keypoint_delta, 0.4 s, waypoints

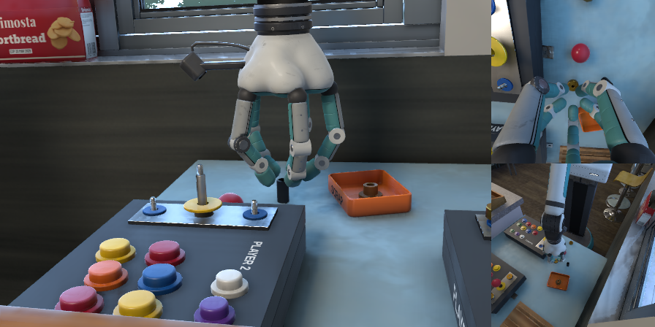R 37 187 600, 0 100 0, 87 0 49, 27, tips 0 -25 145, 19 -6 145, 12 16 144, -12 16 144, -19 -6 144. Base. Camera 1050, -1 28 96, 100 5 0

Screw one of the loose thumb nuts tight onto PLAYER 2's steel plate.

R500504500493500496506500504t500499501i506498502m503505502r496505502l494498502 B500500500
